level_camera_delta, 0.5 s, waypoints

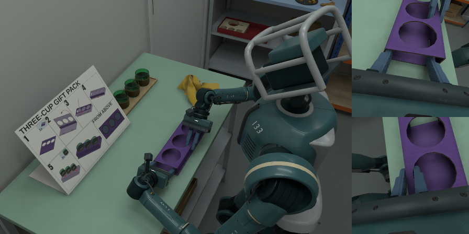R 62 1029 912, -29 75 -60, -90 1 44, 15. L -39 1048 822, 39 47 79, 89 0 -45, 68. Base. Camera 1914, 0 69 72, 100 0 0

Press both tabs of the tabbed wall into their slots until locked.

R495512502500500501486 L501517497496499501500
